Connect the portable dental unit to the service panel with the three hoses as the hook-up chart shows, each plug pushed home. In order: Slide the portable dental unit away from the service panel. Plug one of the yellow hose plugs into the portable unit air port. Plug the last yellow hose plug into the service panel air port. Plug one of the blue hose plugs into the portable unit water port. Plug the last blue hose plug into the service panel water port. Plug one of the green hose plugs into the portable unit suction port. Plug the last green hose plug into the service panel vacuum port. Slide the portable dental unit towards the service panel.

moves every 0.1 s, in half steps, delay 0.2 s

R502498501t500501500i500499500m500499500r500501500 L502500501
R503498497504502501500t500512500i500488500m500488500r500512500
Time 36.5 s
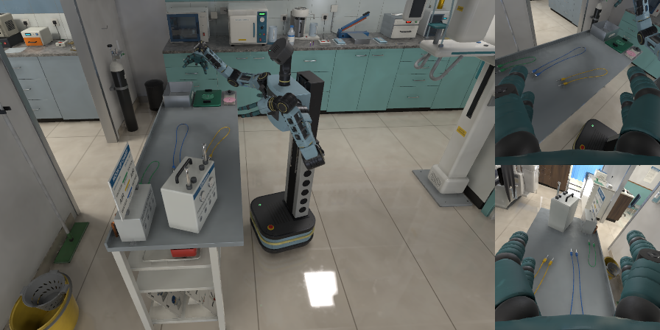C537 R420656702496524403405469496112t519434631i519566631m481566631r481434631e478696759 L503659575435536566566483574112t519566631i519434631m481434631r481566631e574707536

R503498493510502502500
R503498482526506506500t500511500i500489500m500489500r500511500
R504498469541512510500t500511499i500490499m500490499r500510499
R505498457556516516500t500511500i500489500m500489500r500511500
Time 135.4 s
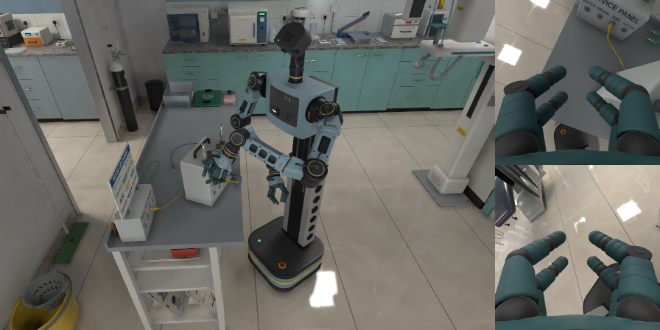C537 R539785547515554417417552519026t519479631i519521631m481521631r481479631e487712637 L459700490443581487456483588025t519521631i519479631m481479631r481520632e557677471

B524484552
B517488537
B508494519
hold
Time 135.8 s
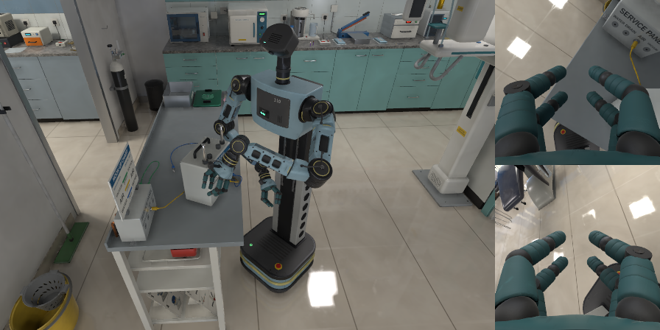C537 R531786543529554421415553505026t519479631i519521631m481521631r481479631e466712623 L462701474446581478442483580025t519521631i519479631m481479631r481520632e563677472

hold
hold
hold
hold
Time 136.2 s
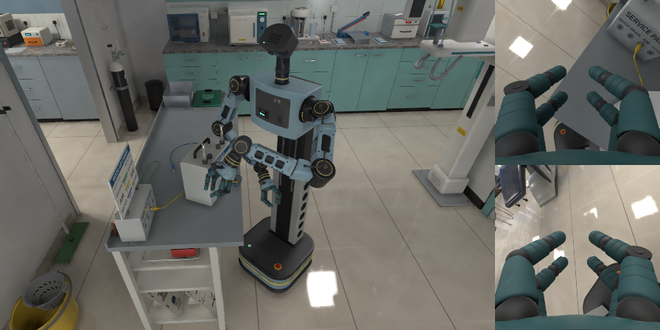C537 R532785543530554421415552504026t519479631i519521631m481521631r481479631e463712620 L464700473446581477441483579025t519521631i519479631m481479631r481520632e565677472

hold
hold
hold
R506496507504506500500
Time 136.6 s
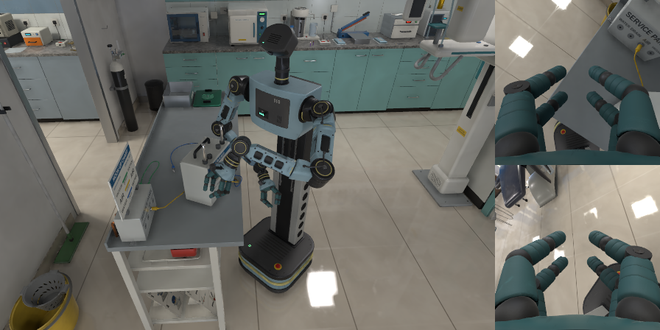C537 R531786543530554421415553504026t519479631i519521631m481521631r481479631e463712620 L463701472446581477441483579025t519521631i519479631m481479631r481520632e565677472

R511492511510516496500
R521480517523530492500
R531470525535544488500
R536458529548556483500
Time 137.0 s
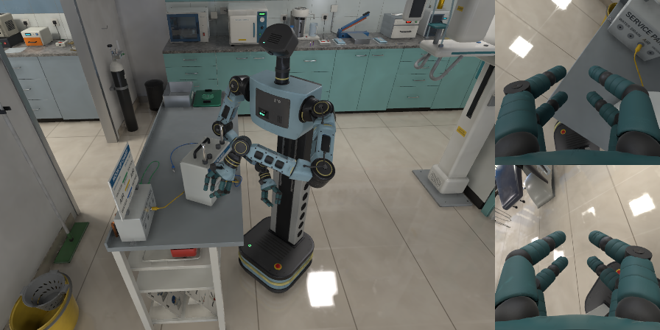C537 R532784544525557422417554513026t519479631i519521631m481521631r481479631e464713622 L463700472446581477441483579025t519521631i519479631m481479631r481520632e565677472

R538452535556562479500
R533448535563564478500
R532444534565564477500
R525444534568564476500
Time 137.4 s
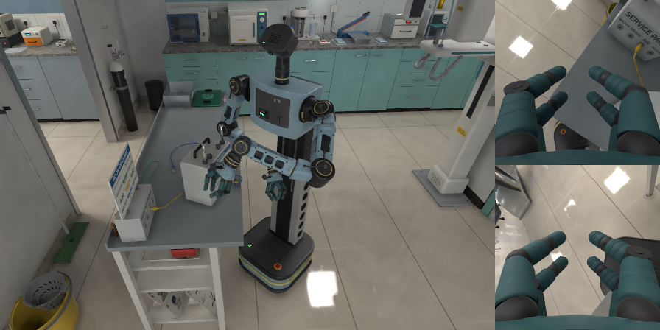C537 R537778548510574433431553548026t519479631i519521631m481521631r481479631e469714624 L463700473446581477441483579025t519521631i519479631m481479631r481520632e565677472

R520444536567564473500
R512446539566566470500
R505448547562566469500
R497454557559568466500
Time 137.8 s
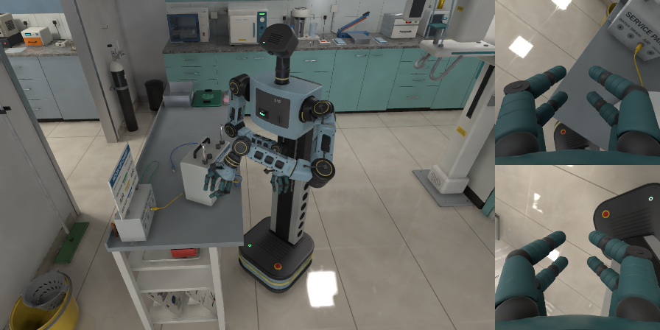C537 R541769555504594467467532589026t519479631i519521631m481521631r481479631e482717625 L463700472446581477441483579025t519521631i519479631m481479631r481520632e565677472

R490462567554568461500
R481470579550568456500
R475476589544566449500e495466599
R467478599539566445500
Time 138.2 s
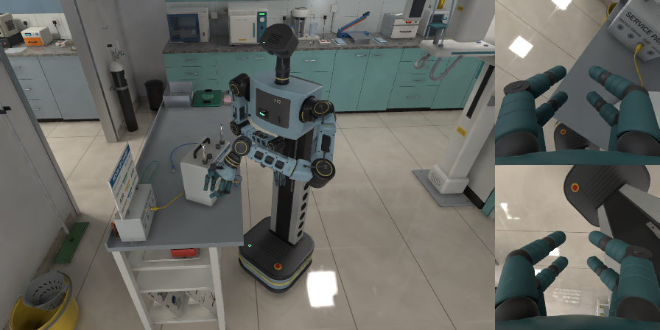C537 R540762566518598494508504600026t519479631i519521631m481521631r481479631e487715632 L463700472446581477441483579025t519521631i519479631m481479631r481520632e565677472

R460478605536564441500
R450474607534562436500
R444466607533560434500e414388618
R434454601531554433500e401372602
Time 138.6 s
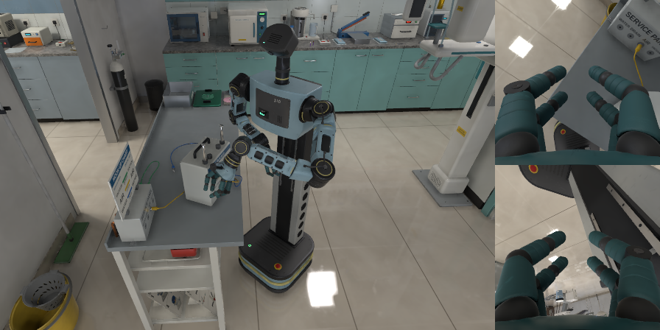C537 R535758583550587503539475589026t519479631i519521631m481521631r481479631e481705653 L463700473446581477441483579025t519521631i519479631m481479631r481520632e565678472

R425446595531548433500e391362577
R413442588531540435500e388362548
R401444581529534438500
R381456571529524445500
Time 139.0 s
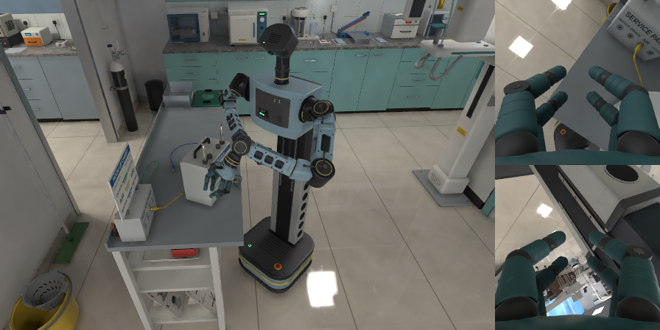C537 R524749599579562499545443569026t519479631i519521631m481521631r481479631e464684667 L463700473446581477441483579025t519521631i519479631m481479631r481520632e565677472

R364468564526516450500
R356480552523508460500
R352490542517504473500
R348498529516500487500
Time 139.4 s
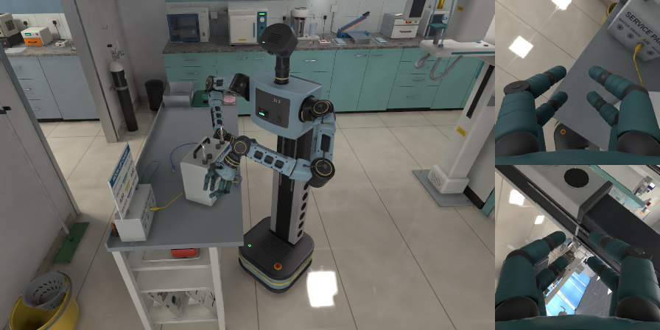C537 R506743609592539497534424555026t519479631i519521631m481521631r481479631e452670667 L463700473446581477441483579025t519521631i519479631m481479631r481520632e565677472

R343502521514498502500
R340504511516496515500
R338502502516498526500
R343502495514498536500
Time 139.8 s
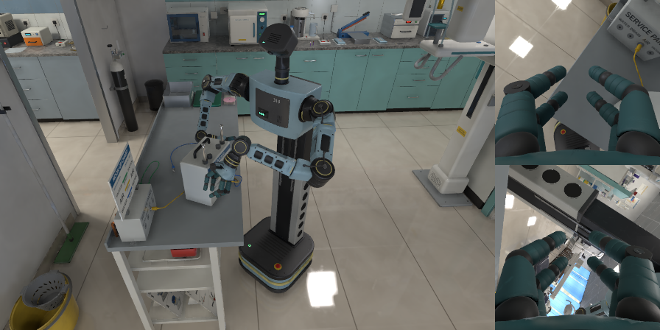C537 R478743614594534500530417547026t519479631i519521631m481521631r481479631e447669663 L463700473446581477441483579025t519521631i519479631m481479631r481520632e565677472

R347502488511500541500
R349504485511502548500
R348504482511504554500
R346506481510504560500
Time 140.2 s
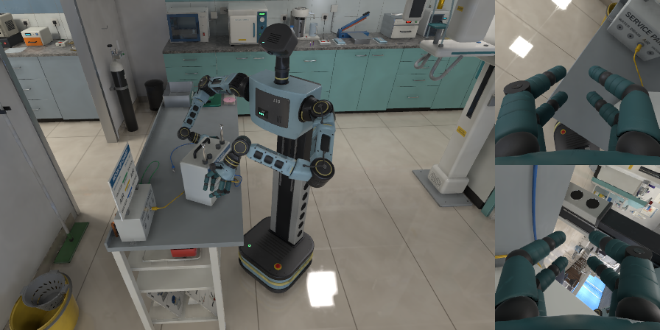C537 R452744612585552503546422542026t519479631i519521631m481521631r481479631e443669660 L463700473446581477441483579025t519521631i519479631m481479631r481520632e565677472

R342510480510506566500
R341516482510508573500
R341520482507510578500
R344526485506512582500
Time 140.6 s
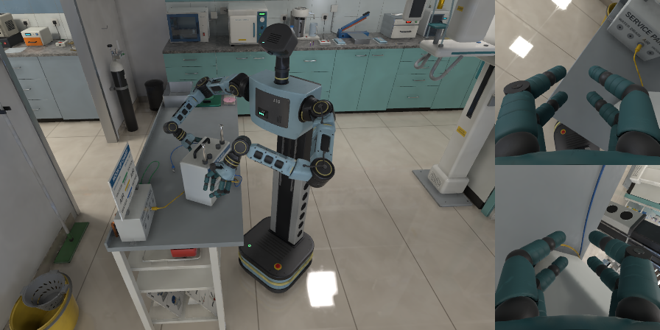C537 R426746609563578504571440536026t519479631i519521631m481521631r481479631e440670656 L463700473446581477441483579025t519521631i519479631m481479631r481520632e565677472

R349530489503514583500
R367532494502514576500
R389530496499512566500
R421524498498510553500
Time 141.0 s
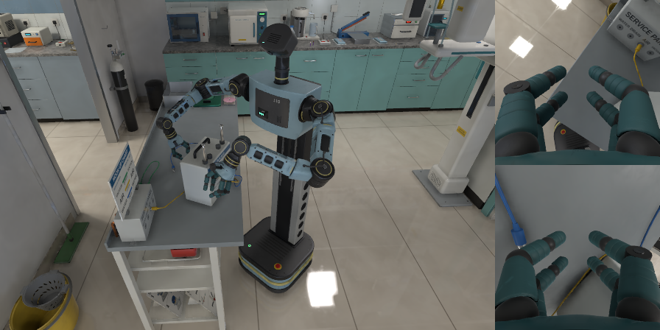C537 R401752607525597503592475530026t519479631i519521631m481521631r481479631e439671654 L463700473446581477441483579025t519521631i519479631m481479631r481520632e565677472

R446516500498508538500
R471508501499504523500
R487502501499502513500
hold
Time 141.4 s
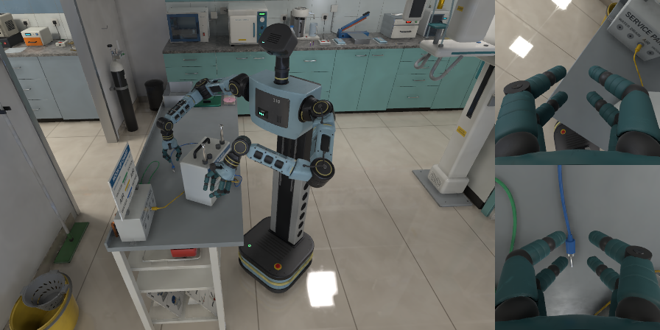C537 R390755606503600502597496526026t519479631i519521631m481521631r481479631e439671655 L463700473446581477441483579025t519521631i519479631m481479631r481520632e565677472

hold
hold
hold
R502508501t500502500i500497500m500496499r500505499
R502518501t500506498i500492498m500491497r500510497
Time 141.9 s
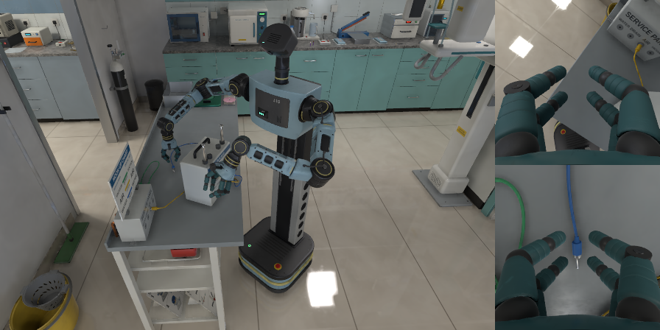C537 R388755606500600502597500525026t519479631i519521631m481521631r481479631e439670655 L463700473446581477441483579025t519521631i519479631m481479631r481520632e565677472

R503530499500498500500t500501500i500499500m500499500r500501500
R501538498r500497500
R502544501m500504501r500495501
R503542499499498502500
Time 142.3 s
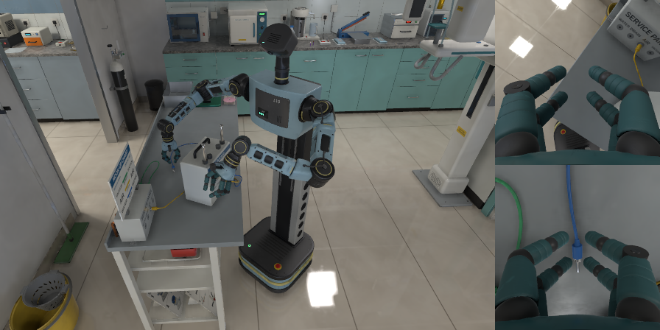C537 R388760606500600502597500526020t519481631i519518630m481517630r481483631e440674654 L463700473446581477441483579025t519521631i519479631m481479631r481520632e565677472

R502536501
R503528499
hold
R504506500
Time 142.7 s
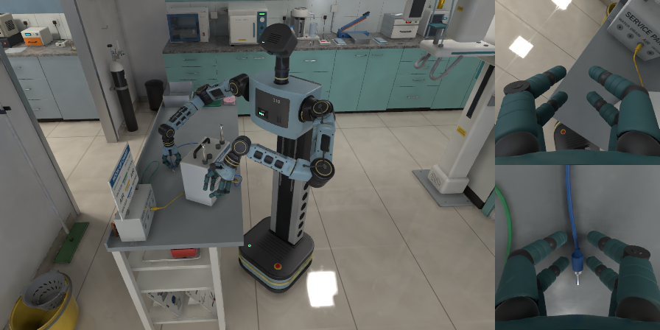C537 R388766606500600501596500527022t519481631i519519631m481519631r481481631e441678652 L463700473446581477441483579025t519521631i519479631m481479631r481520632e565677472

hold
hold
Rm500501501
Rt500505500i500496500m500497501r500504500
hold
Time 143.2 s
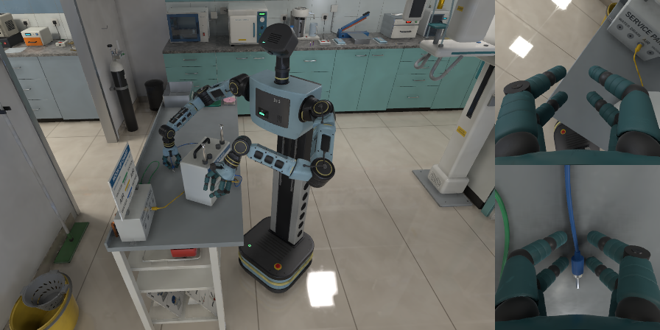C537 R388767606499600501596501527023t519481631i519519631m481519631r481481631e441680651 L463700473446581477441483579025t519521631i519479631m481479631r481520632e565677472

R502502501502500501500t500505500i500496500m500496500r500504500
Rt500505500i500496500m500495500r500504500
Rt500505500i500496500r500504500
R502504501t500505500i500496500m500495500r500504500
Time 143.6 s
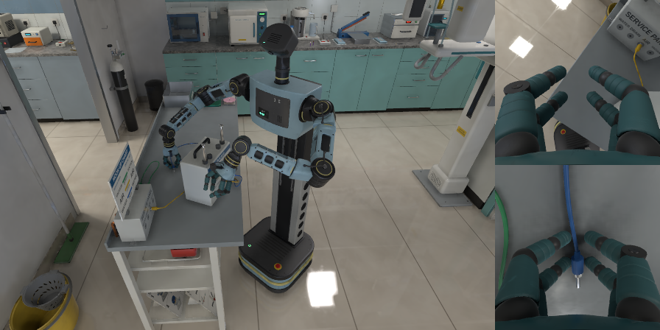C537 R388767606499600501596500527012t519486631i519515631m481517631r481484631e441680651 L463700473446581477441483579025t519521631i519479631m481479631r481520632e565677472

Rt500505500i500496500m500501500r500499500
Rt500505500i500496500r500499500
R502504501t500506500i500496501
Rt500506499i500495500
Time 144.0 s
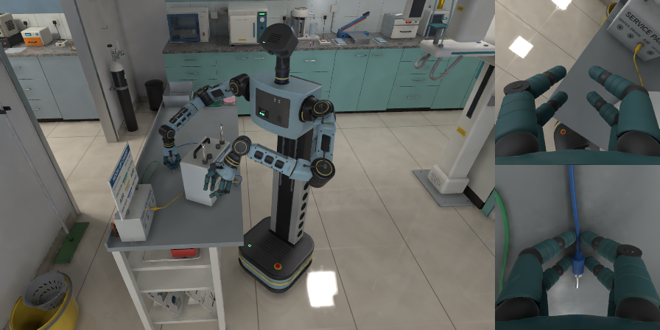C537 R388767606499600501596500527004t519491631i519511631m481516631r481485631e441680651 L463700473446581477441483579025t519521631i519479631m481479631r481520632e565677472

Rt500507499
Rt500509496i500488495m500490497r500510497
Rt500520488i500471483m500472486r500528486
Rt500530479i500458468m500459473r500540472
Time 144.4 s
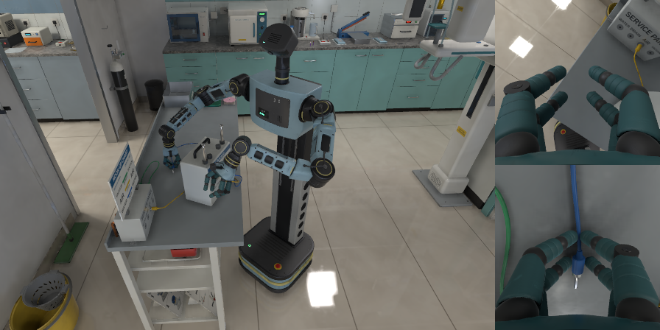C537 R388767606499600502596501527002t519493633i519511632m481516631r481486631e441680651 L463700473446581477441483579025t519521631i519479631m481479631r481520632e565677472

Rt500532476i500456463m500458468r500542467
Ri500457464m500458469r500541468
Rt500532477
hold
hold
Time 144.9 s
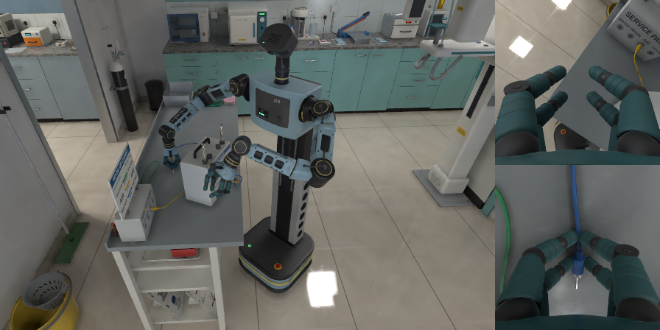C537 R388767606499600502596501527000t519493632i519509631m481514630r481488630e441680651 L463700473446581477441483579025t519521631i519479631m481479631r481520632e565677472

R504490501
R504478501498502499500
R500464500493510501500
R498458499484524502500
R495460496473542504500
R492462493465558507500
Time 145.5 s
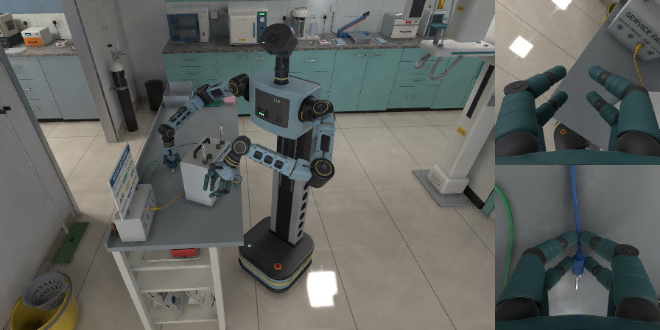C537 R388764606498600500597502524000t519493632i519509631m481514630r481488630e441676654 L463700473446581477441483579025t519521631i519479631m481479631r481520632e565677472

R491456494466568510500
R494444493474572511500e512448535
R499420493485572511500e524470536
R500398494497570514500
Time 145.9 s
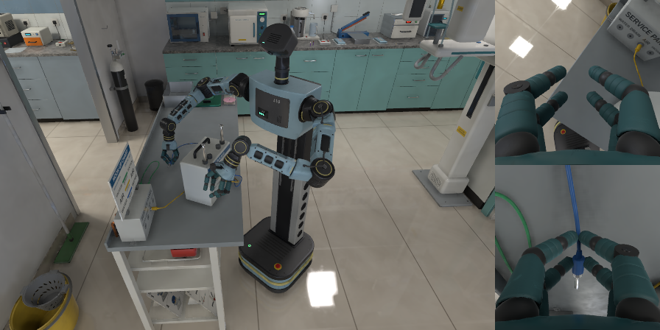C537 R386758605493599485600507496000t519493632i519509631m481514630r481488630e442669658 L463700473446581477441483579025t519521631i519479631m481479631r481520632e565677472

R500378496501568513500
R499368497504564512500
R497374497501558509500
R498388495502550505500
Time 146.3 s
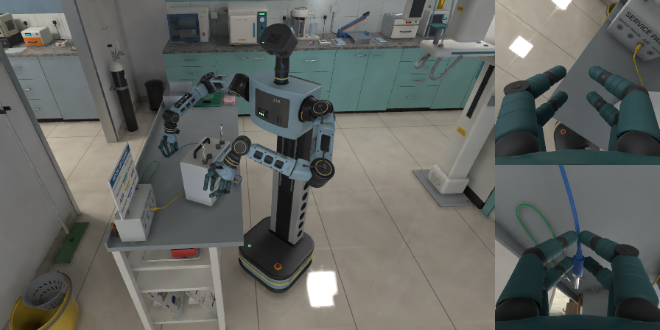C537 R385743603480597485589512457000t518493632i519509631m481514630r481488630e447666665 L463700473446581477441483579025t519521631i519479631m481479631r481520632e565677472

R498416495501536503500
R500442496502524501500
R501466496501514498500
R503482499
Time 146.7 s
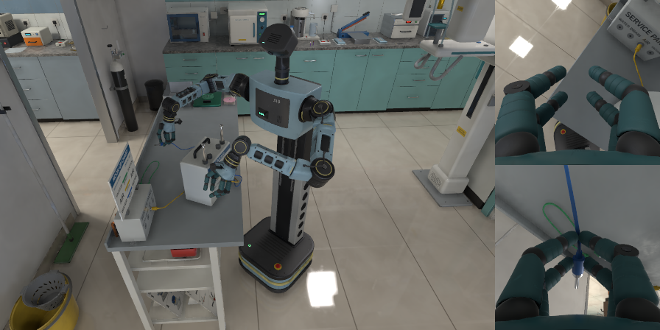C537 R384723603472596493571516431000t518494631i519509631m481514630r481488630e448667665 L463700473446581477441483579025t519521631i519479631m481479631r481520632e565677472

hold
hold
hold
hold
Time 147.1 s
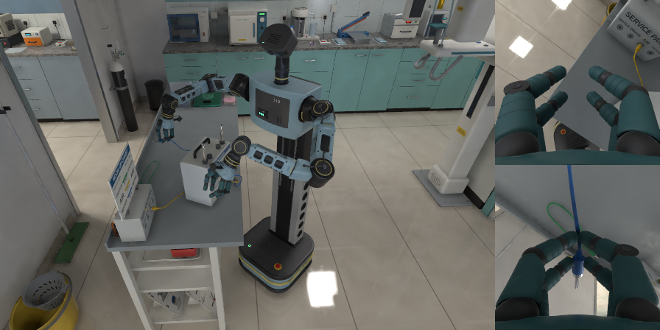C537 R384720602473596495568515428000t518494631i519509631m481514630r481488630e448667665 L463700473446581477441483579025t519521631i519479631m481479631r481520632e565677472

hold
R504498500
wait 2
B500500504
B500500516
B500499532
B501499547
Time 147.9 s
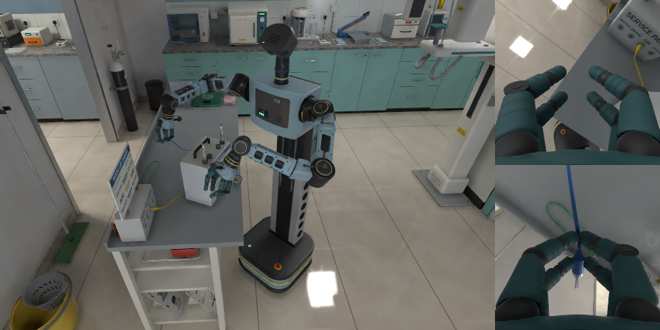C537 R384721600473596494569515430000t518494631i519509631m481514630r481488630e446667663 L465700471447581476439483577025t519521631i519479631m481479631r481520632e567677472

B501499559
B501499567
R504496500 B501499569
B501499567
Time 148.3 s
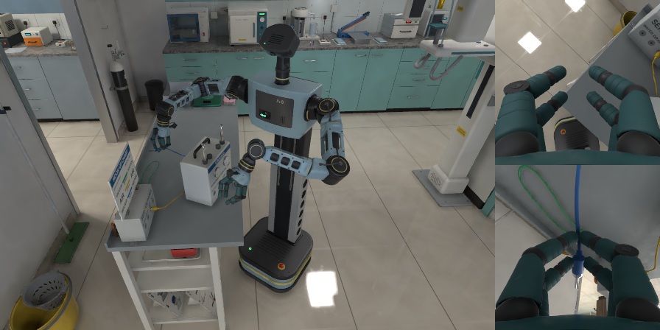C537 R384721573474596490580515442000t518494631i519509631m481514630r481488630e434667646 L484700459451581468427483566025t519521631i519479631m481479631r481520632e585677477

B501499560
B500499549
B500500534
B500500517
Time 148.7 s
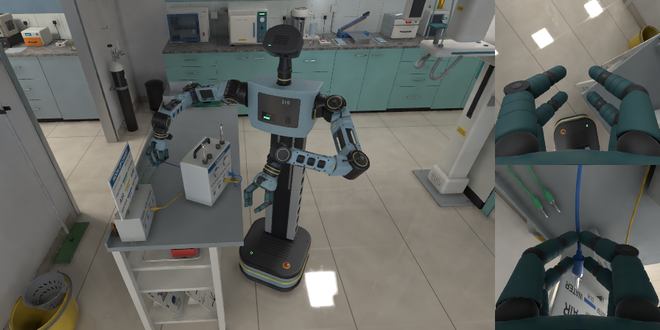C537 R388720546476596486588515456000t518494631i519509631m481514630r481488630e426667629 L506700451457581460417483554025t519521631i519479631m481479631r481520632e600677484

B501499510
B501497518
B501495535
B502492550
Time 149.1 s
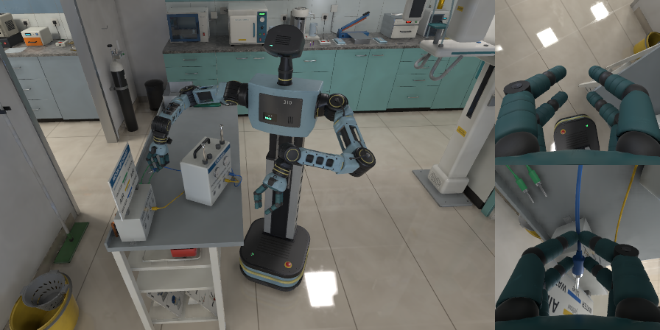C537 R390720536477596484591515462000t518494631i519509631m481514630r481488630e423667619 L514700449460581457414483548025t519521631i519479631m481479631r481520632e608677489

B503491561
B503490567
B503490569
B502490566
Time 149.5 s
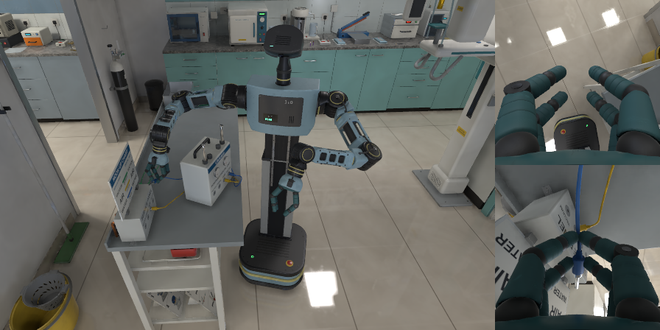C537 R396720514480596481596515476000t518494631i519509631m481514630r481488630e417667604 L531700446467581452408483535025t519521631i519479631m481479631r481520632e616677498

B502491558
B502493546
B501496531
B500498514
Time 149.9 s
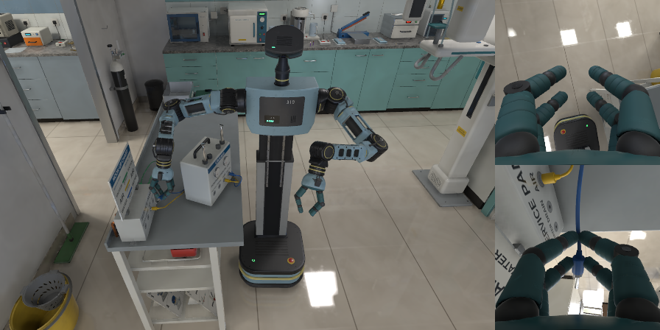C537 R408720487484596478599515495000t518494631i519509631m481514630r481488630e411667576 L555700447477581446403483516025t519521631i519479631m481479631r481520632e629677517

hold
hold
hold
hold
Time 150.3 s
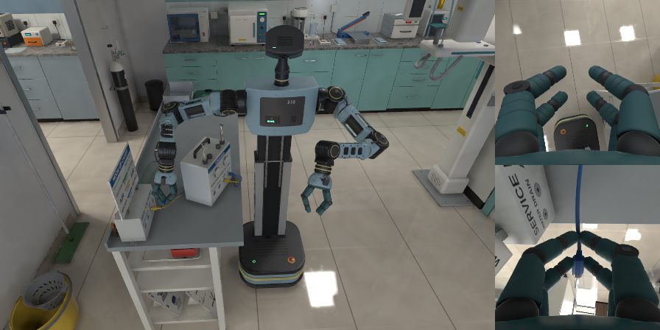C537 R411720484484596477599515498000t518494631i519509631m481514630r481488630e411667572 L558700447478581446402483513025t519521631i519479631m481479631r481520632e630677519

hold
hold
hold
R501504503498506499500
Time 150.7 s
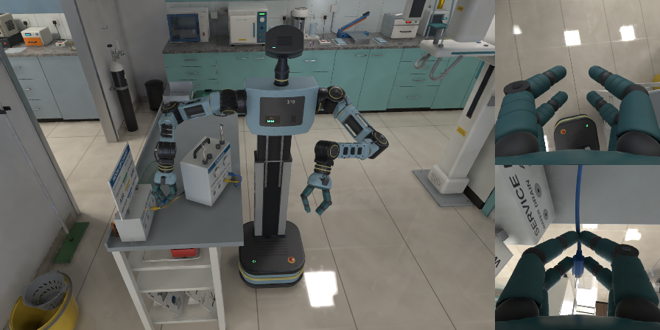C537 R410720484485596477599515498000t518494631i519509631m481514630r481488630e411667573 L557700447478581446402483514025t519521631i519479631m481479631r481520632e630677519

R501512503495514496500
R501528503493530491500
R501542503491544486500
R499558502489560480500
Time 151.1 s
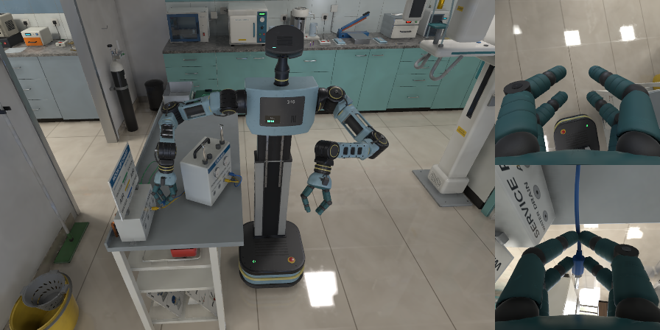C537 R410722484485596476599513490000t518494631i519509631m481514630r481488630e411667573 L557700447478581446402483514025t519521631i519479631m481479631r481520632e630677519

R498570499488572476500
R499576497493578474500
R500576496499580471500
R500572494503580471500e493488452
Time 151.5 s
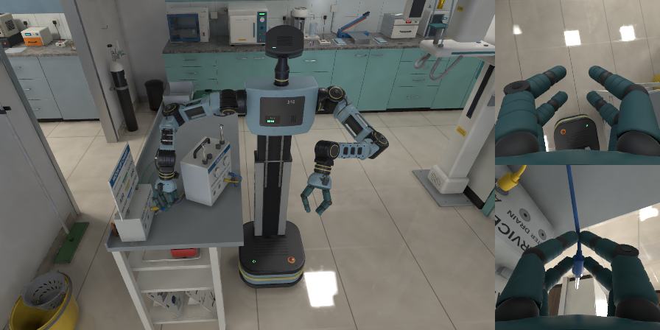C537 R410734483488596477589500454000t518494631i519509631m481514630r481488630e412670572 L557700447478581446402483514025t519521631i519479631m481479631r481520632e630677519

R499566493507582471500e496492445
R496558494513582473500e505516444
R494548493519580475500
R495542491522574478500
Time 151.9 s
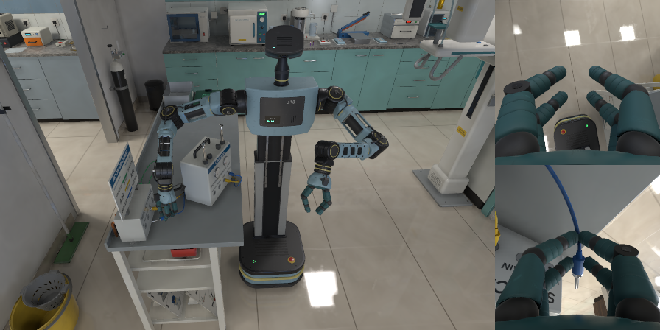C537 R410746482495599485558490419000t518494631i519508631m481514630r481488630e411669564 L558700447478581446402483514025t519521631i519479631m481479631r481520632e630677519

R496536488522566483500
R500528489518550488500
R503518493512534492500
R503508497506518496500
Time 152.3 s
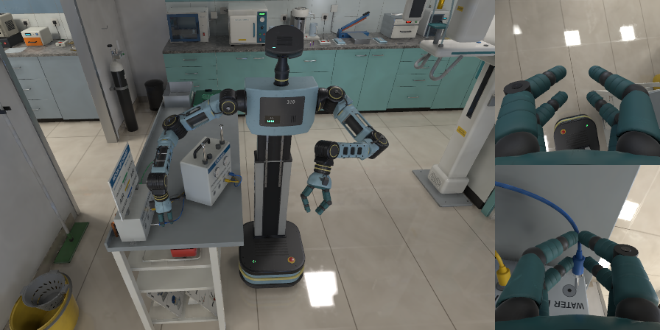C537 R408752480503600498521497402000t518494631i519508631m481514630r481488630e416679556 L557700447478581446402483514025t519521631i519479631m481479631r481520632e630677519

R502502501503508499500
hold
hold
hold
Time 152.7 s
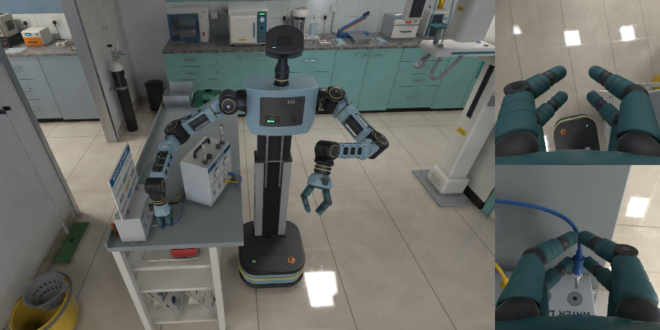C537 R409754480505600501513500401000t518494631i519508631m481514630r481488630e417681553 L558700447478581446402483514025t519521631i519479631m481479631r481520632e630677519

R493498501501500498500
R484496502500500494500
R478496502
R476496501500500494500
R478498502
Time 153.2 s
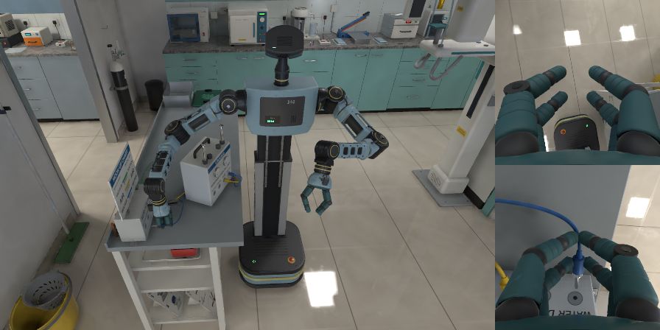C537 R407754480507600501513500401000t518494631i519508631m481514630r481488630e418681553 L558700447478581446402483514025t519521631i519479631m481479631r481520632e630677519

R480498501
R482498501
R484498502
R488496502
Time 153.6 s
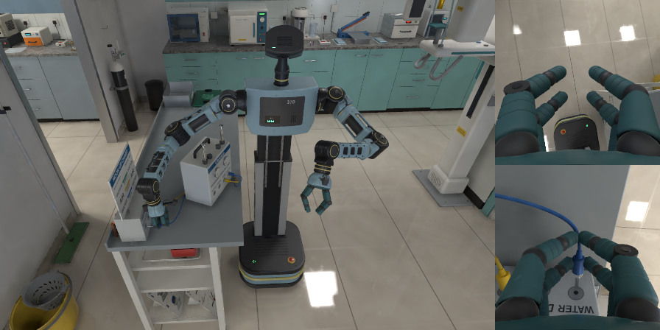C537 R403754479509600501513500401000t518494631i519508631m481514630r481488630e418681551 L557700447478581446402483514025t519521631i519479631m481479631r481520632e630677519

R490498503
hold
hold
hold
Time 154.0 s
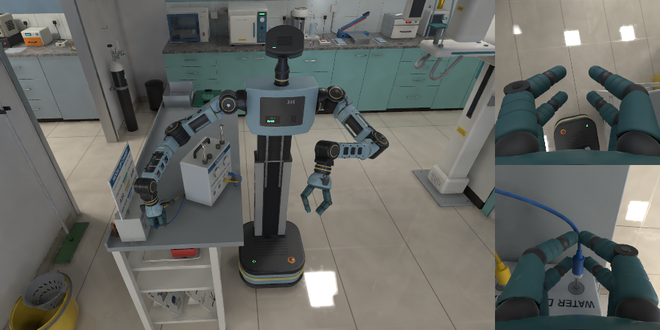C537 R401753479509600501513500401000t518494631i519508631m481514630r481488630e418681550 L558700447478581446402483514025t519521631i519479631m481479631r481520632e630677519

hold
R497498503
R490498503
R482498501
